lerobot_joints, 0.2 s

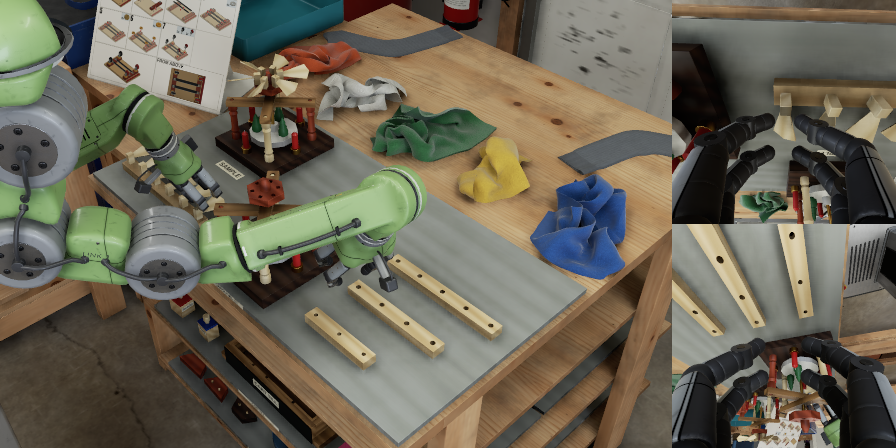R joints 35 -17 77 46 148 151 -72, 454 -318 1023, 13 48 -87, -97 26 0, 34, tips 19 -25 147, 18 25 147, -18 25 147, -18 -25 147. L joints -21 -34 51 91 140 103 77, 450 91 940, 39 -1 -92, 2 100 0, 18, tips 18 17 147, 18 -17 147, -18 -17 146, -18 16 147. Torso joints 819. Base. Camera -177 -999 1885, 51 57 -64, 73 -68 -2
{"right_j1.pos": 35.3, "right_j2.pos": -17.3, "right_j3.pos": 77.1, "right_j4.pos": 46.5, "right_j5.pos": 147.7, "right_j6.pos": 151.4, "right_j7.pos": -72.4, "right_grip.pos": 27, "right_thumb_x.pos": 18.6, "right_thumb_y.pos": -25.2, "right_thumb_z.pos": 146.6, "right_index_x.pos": 18.4, "right_index_y.pos": 25.1, "right_index_z.pos": 146.9, "right_middle_x.pos": -18.4, "right_middle_y.pos": 25.0, "right_middle_z.pos": 146.5, "right_ring_x.pos": -18.4, "right_ring_y.pos": -24.6, "right_ring_z.pos": 146.8, "left_j1.pos": -21.1, "left_j2.pos": -34.3, "left_j3.pos": 50.8, "left_j4.pos": 90.9, "left_j5.pos": 139.9, "left_j6.pos": 103.4, "left_j7.pos": 76.7, "left_grip.pos": 14, "left_thumb_x.pos": 18.4, "left_thumb_y.pos": 17.2, "left_thumb_z.pos": 146.6, "left_index_x.pos": 18.4, "left_index_y.pos": -16.9, "left_index_z.pos": 146.6, "left_middle_x.pos": -18.4, "left_middle_y.pos": -16.7, "left_middle_z.pos": 146.5, "left_ring_x.pos": -18.4, "left_ring_y.pos": 16.5, "left_ring_z.pos": 146.6, "t1.pos": 818.6, "forward.pos": 0.0, "left.pos": 0.0, "turn_left.pos": 0.0}

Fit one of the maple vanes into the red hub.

{"right_j1.pos": 35.3, "right_j2.pos": -17.2, "right_j3.pos": 77.0, "right_j4.pos": 46.5, "right_j5.pos": 147.7, "right_j6.pos": 151.4, "right_j7.pos": -72.4, "right_grip.pos": 27, "right_thumb_x.pos": 18.6, "right_thumb_y.pos": -25.7, "right_thumb_z.pos": 146.5, "right_index_x.pos": 18.4, "right_index_y.pos": 26.0, "right_index_z.pos": 146.8, "right_middle_x.pos": -18.4, "right_middle_y.pos": 24.3, "right_middle_z.pos": 146.5, "right_ring_x.pos": -18.4, "right_ring_y.pos": -24.9, "right_ring_z.pos": 146.8, "left_j1.pos": -20.8, "left_j2.pos": -33.9, "left_j3.pos": 49.5, "left_j4.pos": 90.5, "left_j5.pos": 140.9, "left_j6.pos": 101.6, "left_j7.pos": 77.4, "left_grip.pos": 14, "left_thumb_x.pos": 18.4, "left_thumb_y.pos": 17.1, "left_thumb_z.pos": 146.6, "left_index_x.pos": 18.4, "left_index_y.pos": -16.7, "left_index_z.pos": 146.9, "left_middle_x.pos": -18.4, "left_middle_y.pos": -17.1, "left_middle_z.pos": 146.9, "left_ring_x.pos": -18.4, "left_ring_y.pos": 16.8, "left_ring_z.pos": 147.0, "t1.pos": 818.6, "forward.pos": 0.1, "left.pos": 0.0, "turn_left.pos": 0.0}
